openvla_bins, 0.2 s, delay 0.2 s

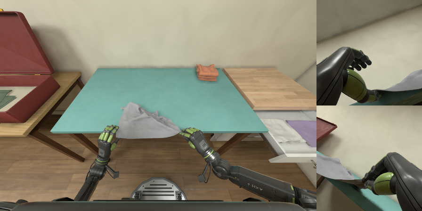R 130 152 572, -54 -20 82, -29 -87 -41, 0, tips 13 44 124, 22 48 125, 4 48 126, -12 47 122, -28 49 109. L -222 145 582, 39 -70 60, 0 65 76, 63, tips 15 -7 125, 21 -86 125, 4 -86 125, -12 -86 121, -28 -89 109. Base. Head 0 48. Camera 1364, 0 -67 -74

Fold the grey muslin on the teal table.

128 128 128 128 128 128 0 128 128 128 128 128 128 128 128 128 128 128 128 128 128 128 127 129 130 128 128 128 127 128 126 128 128 131 128 128 131 128 128 131 128 128 131 128 128 128 128 128 128
